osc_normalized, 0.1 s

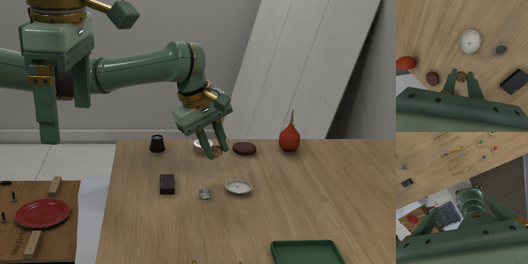R 406 41 279, 0 0 -100, 0 -100 0, 110. L 584 422 63, 35 12 -93, -80 -48 -36, 25. Camera 617 -516 512, -7 91 -40, 100 9 3

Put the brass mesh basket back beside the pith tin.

[0.000, 0.000, 0.000, 0.000, 0.000, 0.000, -1.00, -0.023, 0.025, -0.010, -0.091, -0.061, 0.063, 0.62]
